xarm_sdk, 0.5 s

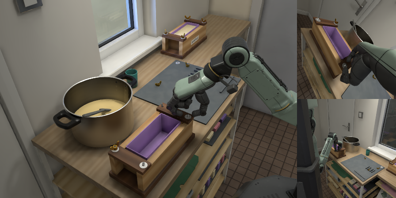R 492 -150 111, -1 -4 -100, 94 -34 1, 15, tips 22 32 129, 23 80 131, 8 53 89, -13 48 79. Base. Camera 757 498 703, -17 -78 -60, -97 24 -4
arm.set_servo_cartesian([492.4, -149.9, 111.2, 179.7, 2.1, 69.8])
arm.set_gripper_position(111)
arm.move_thumb(22.0, 32.2, 129.2)
arm.move_index(23.3, 80.1, 130.8)
arm.move_middle(8.2, 52.6, 89.5)
arm.move_ring(-13.4, 48.1, 79.2)
base.move(0.0, 0.0, 0.0)

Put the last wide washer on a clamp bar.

arm.set_servo_cartesian([482.0, -188.9, 130.5, 179.7, 2.1, 69.8])
arm.set_gripper_position(133)
arm.move_thumb(22.0, 30.2, 129.2)
arm.move_index(22.3, 82.1, 130.8)
arm.move_middle(8.2, 52.7, 88.8)
arm.move_ring(-13.5, 48.1, 79.9)
